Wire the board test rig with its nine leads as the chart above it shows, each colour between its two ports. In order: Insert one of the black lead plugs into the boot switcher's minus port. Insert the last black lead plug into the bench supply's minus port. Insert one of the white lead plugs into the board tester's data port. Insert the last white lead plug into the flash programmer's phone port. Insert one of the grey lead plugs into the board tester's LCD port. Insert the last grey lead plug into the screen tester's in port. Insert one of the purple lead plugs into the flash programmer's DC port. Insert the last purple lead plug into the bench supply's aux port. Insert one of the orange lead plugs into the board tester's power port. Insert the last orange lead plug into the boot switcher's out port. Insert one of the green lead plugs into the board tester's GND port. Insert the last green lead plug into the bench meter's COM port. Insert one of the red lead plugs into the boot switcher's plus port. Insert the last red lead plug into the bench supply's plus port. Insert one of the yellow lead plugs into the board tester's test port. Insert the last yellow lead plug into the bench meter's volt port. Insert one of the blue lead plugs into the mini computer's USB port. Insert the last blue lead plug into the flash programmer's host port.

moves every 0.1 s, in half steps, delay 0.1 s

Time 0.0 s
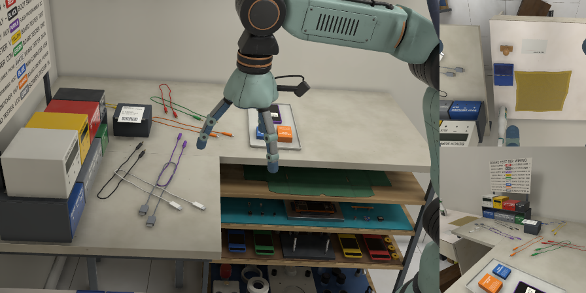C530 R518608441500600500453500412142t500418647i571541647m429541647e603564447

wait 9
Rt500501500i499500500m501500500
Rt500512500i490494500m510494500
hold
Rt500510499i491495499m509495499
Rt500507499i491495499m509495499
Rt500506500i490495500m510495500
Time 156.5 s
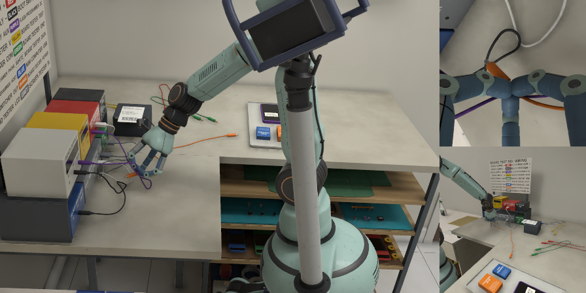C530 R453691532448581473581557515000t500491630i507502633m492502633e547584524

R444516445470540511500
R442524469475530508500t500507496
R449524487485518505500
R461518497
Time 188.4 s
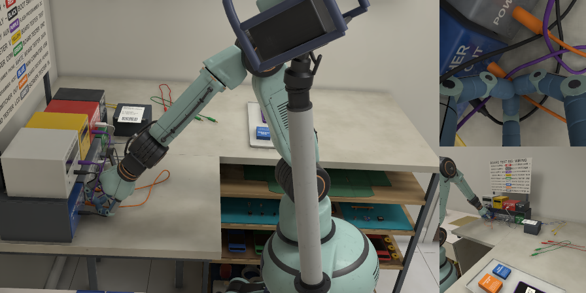C530 R431697507444581515583556510000t500494631i508503635m492503635e529590519

R491498500
hold
hold
R494500501m520490483
R489500501t500513489i475487475m525487475
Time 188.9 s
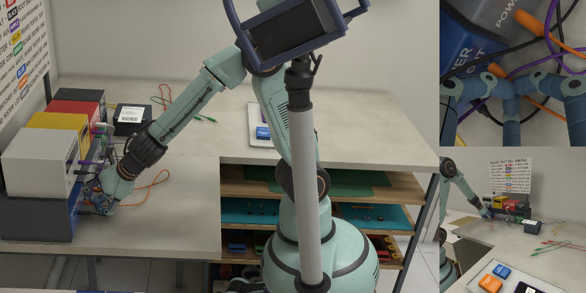C530 R431697507444581515583556510000t500494631i508503635m492503635e529590519

R487500500t500516486i472485469m529485468
R482500500t500516485i471484468m529485467
R479500499t500516485
R477500498m530484467
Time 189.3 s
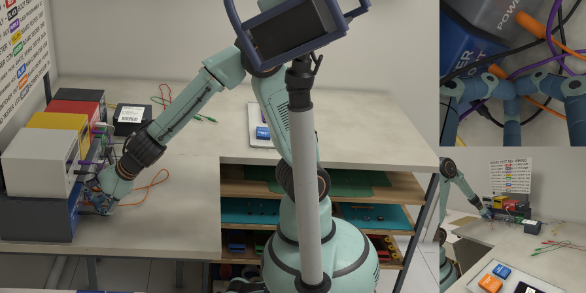C530 R430697507444581515583555510000t500496631i508505635m492504636e528590519

R474500497
R475500499t500515486
hold
hold
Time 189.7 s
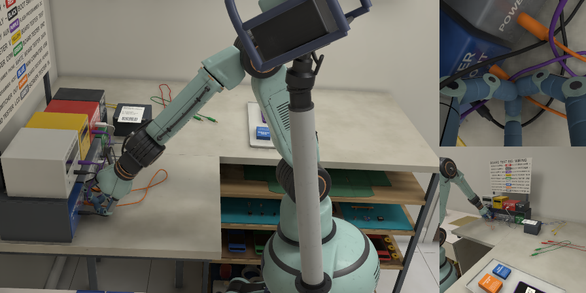C530 R430697507444582515583555510000t500497631i508506635m492506636e528591519

R475498499i471481467m530482466
R473496500
hold
hold
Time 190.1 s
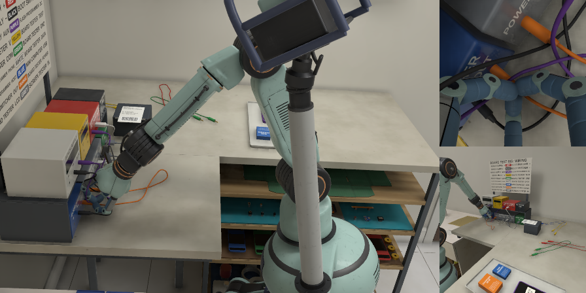C530 R429696507444582515583555510000t500497631i508506635m492506636e528591519

R481506498t500515485
R480510496
R480510496
hold
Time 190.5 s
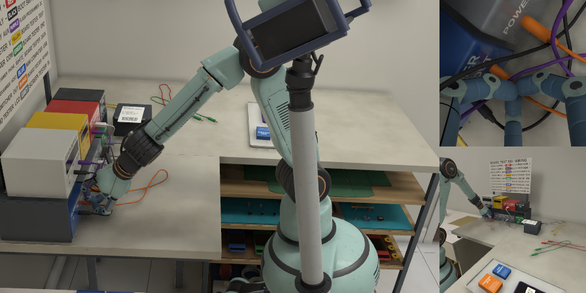C530 R429697507444581515583555509000t500497631i508506635m492505636e527591518

R480506496
R479504499
R479502499
hold
hold
